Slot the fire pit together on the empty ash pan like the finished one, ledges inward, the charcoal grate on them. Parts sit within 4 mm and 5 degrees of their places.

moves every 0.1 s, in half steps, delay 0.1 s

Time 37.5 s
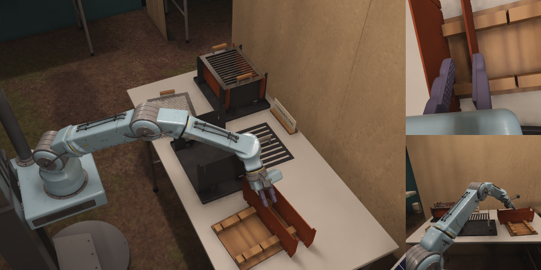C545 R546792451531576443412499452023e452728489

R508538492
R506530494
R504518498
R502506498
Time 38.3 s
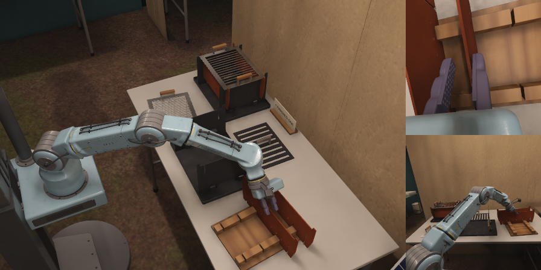C545 R547800449530576443413498452023e455734488

hold
hold
hold
R500492500
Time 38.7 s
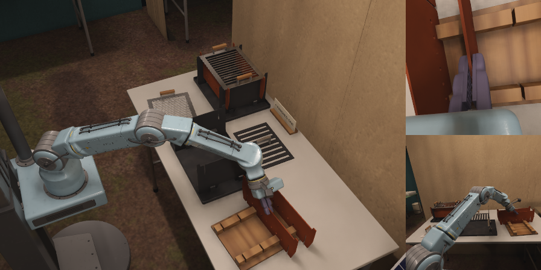C545 R547800449531576443413499451003e455734488

R500478500
R500454500
R500430500
R498410506
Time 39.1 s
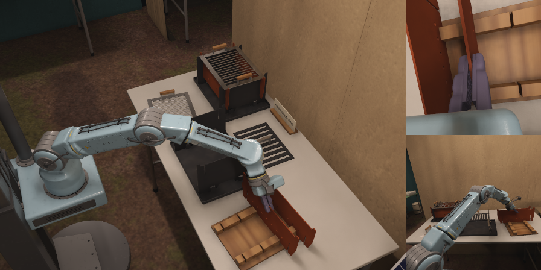C545 R547794449530576443413498451003e454733488

R493400514e480458501
R485394523
R478396529
R466406542
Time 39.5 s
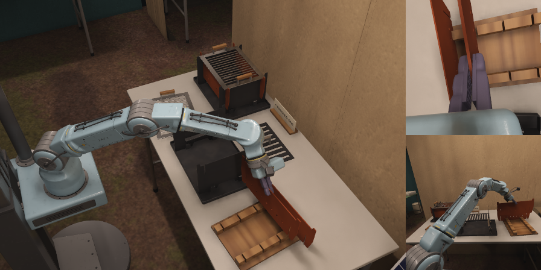C545 R544771453530576443413498451003e448721490

R457412553500502498500
R447422557500504498500
R442436564500504500500
R434448570500504500500
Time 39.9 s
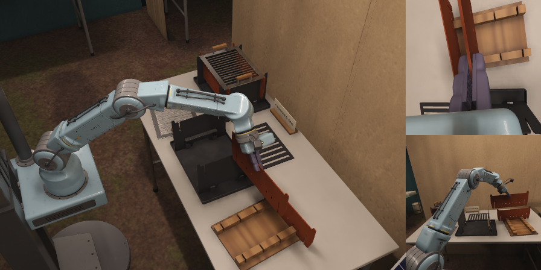C545 R536757463530576443412499452003e441709495

R428456574500504500500
R426466576500504500500
R426476577500504500500
R424486577500504500500
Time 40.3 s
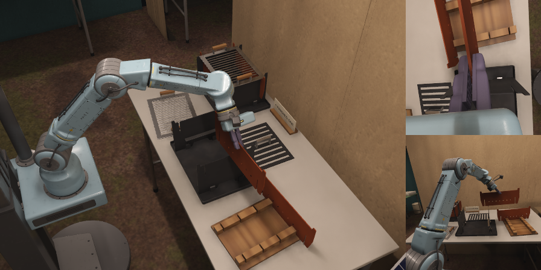C545 R521749479528576442411499455003e428696503

R423492579500504500500
R423500579500504500500
R424506577500504500500
R424514577500506500500
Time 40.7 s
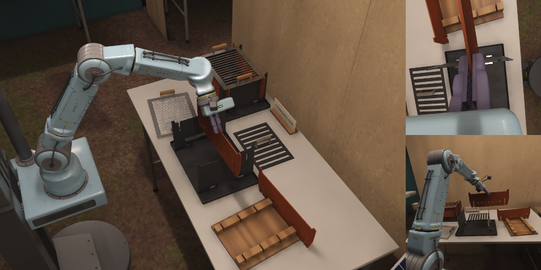C545 R504748495527576441410499457003e415687510

R424520577
R428528572500504500500
R436536566
R453538551e493498510
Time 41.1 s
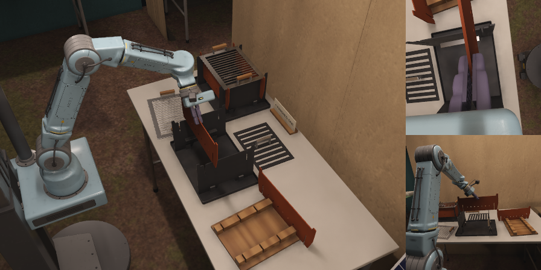C545 R489753511525576440408499460003e406683515

R470534532
R485520513
hold
R498498502
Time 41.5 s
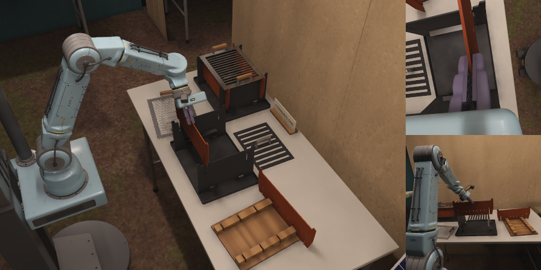C545 R483760517525576440408499460003e405682517

hold
hold
R500502502
R500514500
R500520500
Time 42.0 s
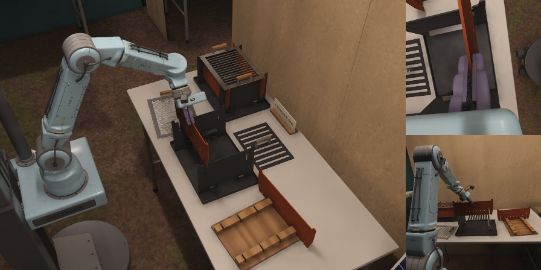C545 R483760517525576440408499460003e405683517

R500520500
R498522502
R496532504
R498540504
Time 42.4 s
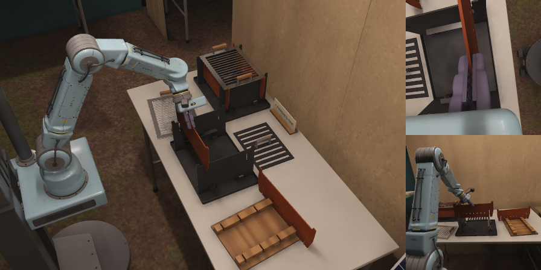C545 R484766517525576440408499460003e408684518

R498546504
R498540502
R496530502
R498524500
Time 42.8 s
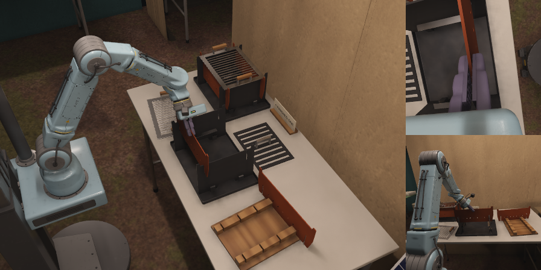C545 R483776517525576440408499460003e412687519

R500526498
R502530498
R502534496
R500536496
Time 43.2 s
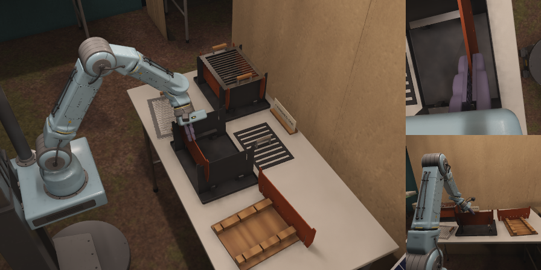C545 R483782517525576440408499460003e416689521

R498536498
R498528502
R498518502
R500508500
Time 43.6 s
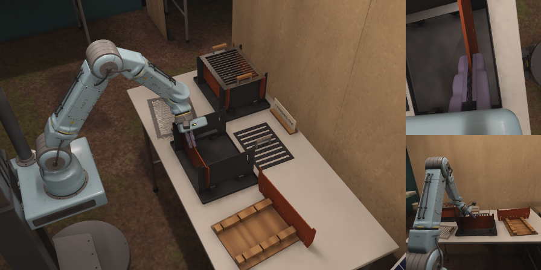C545 R484790516525576440408499460003e420692522

hold
hold
R500496502
hold
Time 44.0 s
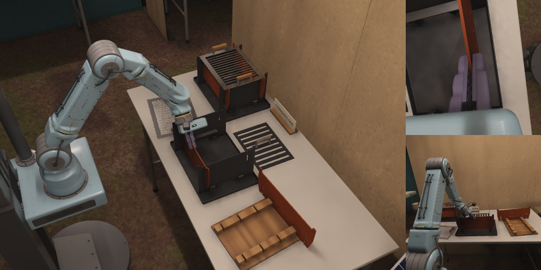C545 R484791516525576440408499460003e421693522

R500496500
hold
R500500498500500500524
R500500500
hold
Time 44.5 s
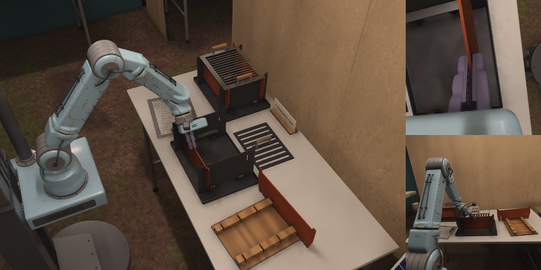C545 R484791516525576440408499460007e421693522

hold
hold
R496494500
R492482502
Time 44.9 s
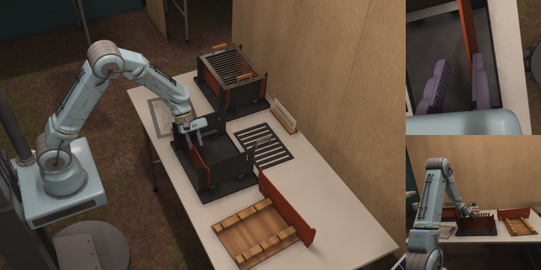C545 R484791516525576440408499460030e421693522

R492460504
R496438504
R519430487
R546436463
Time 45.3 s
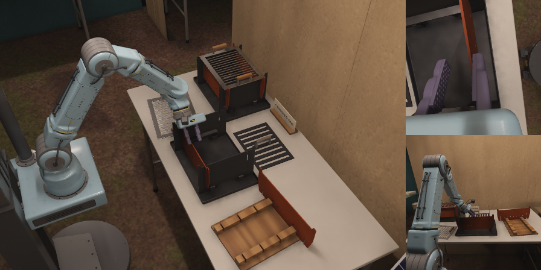C545 R483781517525576440408499460030e414688520

R567454446
R577468439
R580482435
R580490433500500498500
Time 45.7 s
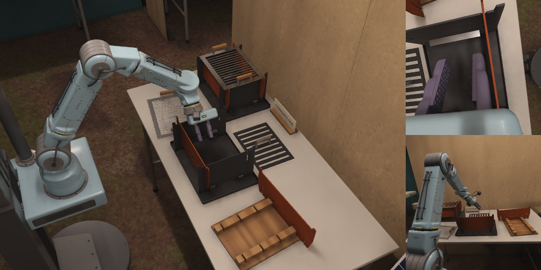C545 R497772505525576440408499460030e420691515

R580494435500498496500
R582498435500496496500
R582504435500494498500
R582508435500492496500
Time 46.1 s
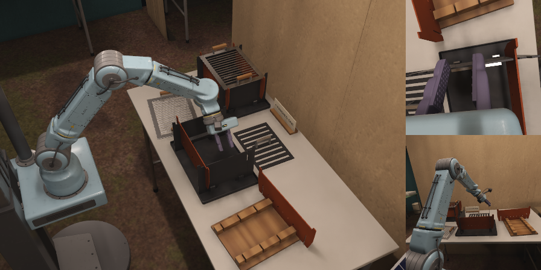C545 R515771491527576441409500459030e430698509

R580512435502492496500
R580514437502494496500
R580518437500494496500
R581524439500492496500
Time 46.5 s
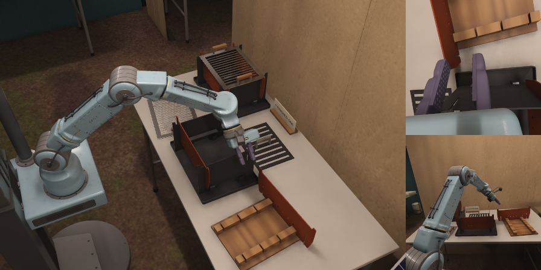C545 R530773479531576442411502455030e438706504

R579530439500494496500
R577536439
R569542446500498498500
R559548454
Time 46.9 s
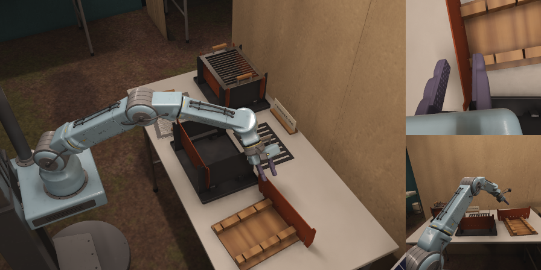C545 R547779465534575443412504452030e450723496

R540544470
R523538485
R510518495
hold
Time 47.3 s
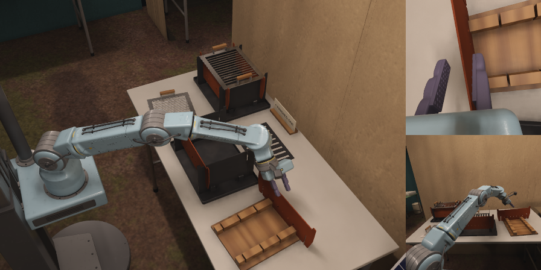C545 R556788458535575444413504452030e458740493

hold
hold
R504516498
R506530494502500500500
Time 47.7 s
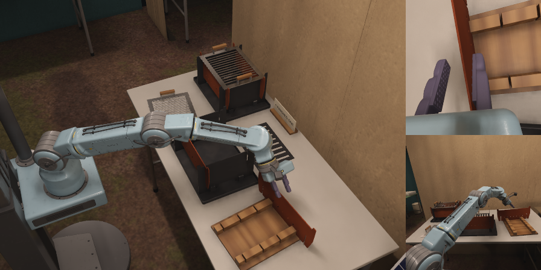C545 R557789458535575444413504452030e458741493

R510540491
R510536491
R508536494
R506526494
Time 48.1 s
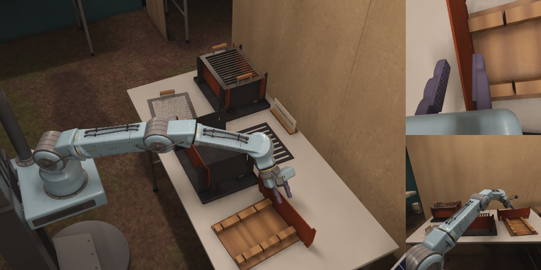C545 R558796457535575444413505452030e460747492

R504512498
R502504500
hold
hold
